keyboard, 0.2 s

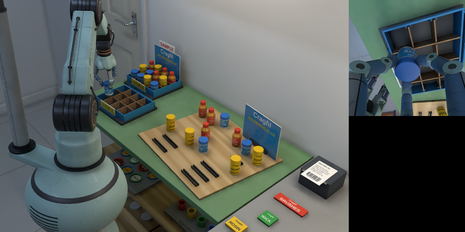R -307 942 1693, 1 100 1, 100 -1 -5, 34, tips 0 -24 146, 22 13 146, -22 13 146. Base. Camera 1064, 0 55 83, 100 0 0

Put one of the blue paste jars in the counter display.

> a19 f9 w9 x15
